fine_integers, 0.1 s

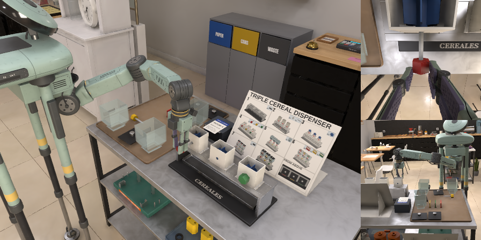R 409 -544 171, -2 1 -100, -2 -100 -1, 30. Base. Camera -237 -1216 892, 59 60 -54, 72 -70 0
40870,-54442,17107,-31344,337,366,2991,0,0,0

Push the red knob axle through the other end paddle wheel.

42677,-54483,17116,-31335,321,367,2106,1,-24,0
